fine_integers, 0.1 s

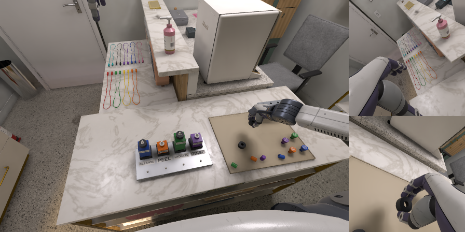R 481 -474 104, 1 -1 -100, 96 -28 1, 26, tips 14 25 124, 24 66 125, 7 67 125, -10 41 57, -22 41 52. L 620 80 560, 0 0 -100, -100 0 0, 96, tips 15 12 123, 21 -106 124, 4 -106 125, -13 -107 122, -28 -104 102. Base. Camera 124 -16 688, 62 -13 -77, -20 -98 0
48110,-47389,10372,25076,18737,-24,2581,1449,2543,12448,2440,6585,12511,661,6662,12544,-985,4145,5691,-2168,4111,5150,61953,8049,55982,22218,-22209,-2,9600,1510,1198,12309,2107,-10565,12424,400,-10619,12530,-1251,-10689,12154,-2812,-10438,10221,0,0,0

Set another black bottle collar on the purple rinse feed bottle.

47876,-43135,11772,23390,20889,94,1106,1589,4327,11946,2289,5724,12253,561,5662,12244,-993,4170,5660,-2168,4211,5050,61971,8054,55975,22225,-22206,4,9600,1510,1198,12309,2107,-10565,12424,400,-10619,12530,-1251,-10689,12154,-2812,-10438,10221,1,-9,2
